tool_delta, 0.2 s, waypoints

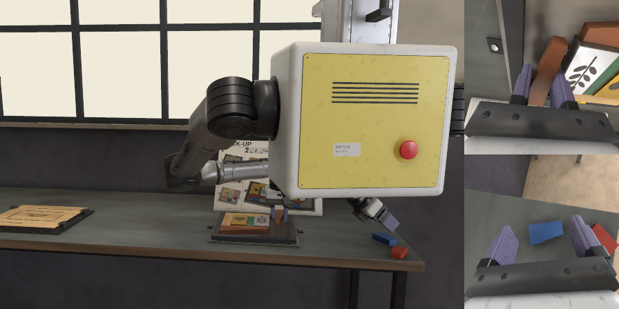R 472 368 1062, 73 67 17, 23 0 -97, 80. L 163 391 1162, 2 99 10, -99 1 12, 29. Base. Camera 1288, 0 15 99, 100 -1 0

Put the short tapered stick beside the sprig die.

R500500500 L501501519499501500471 B500500499
